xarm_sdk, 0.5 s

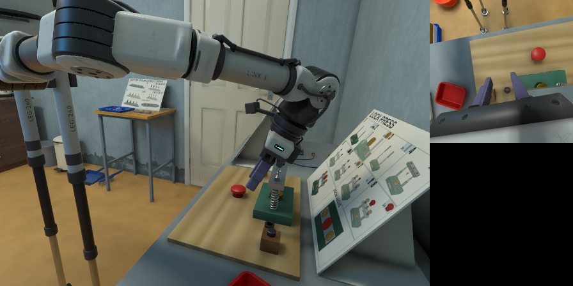R 757 188 130, -41 -9 -91, -23 97 1, 40. Base. Camera 901 -260 352, -46 84 -29, 87 49 4
arm.set_servo_cartesian([756.8, 188.5, 129.6, 179.5, -24.7, -166.7])
arm.set_gripper_position(306)
base.move(0.0, 0.0, 0.0)

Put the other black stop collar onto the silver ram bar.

arm.set_servo_cartesian([777.7, 173.9, 102.5, 179.8, -18.6, -208.1])
base.move(-0.1, 0.0, 0.0)
